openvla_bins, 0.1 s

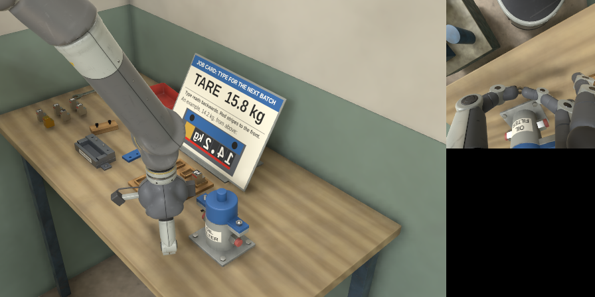R -120 200 1088, 0 83 56, -19 -55 82, 5, tips 0 -16 159, 30 106 171, 0 12 161, -30 109 170. Base. Camera 818, 0 -83 -56

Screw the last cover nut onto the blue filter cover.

133 114 125 128 135 133 0 128 128 128 128 126 128 128 128 128 128 127 129 128 128 128
